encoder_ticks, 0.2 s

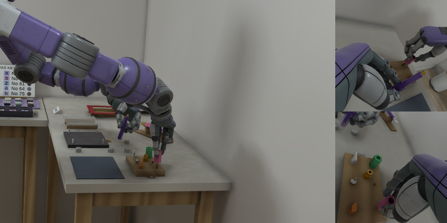R joints 81 29 -91 61 104 -39 -44, 564 -88 74, 1 0 -100, 46 89 0, 14, tips 15 31 124, 24 59 125, 6 61 125, -10 40 63. L joints 40 31 -34 79 90 -54 20, 478 60 110, -34 -82 -46, -93 23 28, 7, tips 16 -35 123, 25 -57 125, 7 -57 125, -10 -42 56. Torso joints 513. Base. Camera 217 -1682 528, 22 96 -20, 97 -21 8
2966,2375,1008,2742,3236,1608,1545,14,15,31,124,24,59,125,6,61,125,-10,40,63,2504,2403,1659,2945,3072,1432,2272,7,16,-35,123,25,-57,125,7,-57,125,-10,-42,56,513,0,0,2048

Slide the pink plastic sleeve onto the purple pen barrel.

2988,2411,1019,2805,3254,1593,1573,0,16,39,122,23,55,124,6,57,123,-10,40,60,2501,2400,1665,2934,3087,1429,2256,0,23,-79,95,18,-32,112,4,-33,110,-10,-42,56,514,0,0,2048
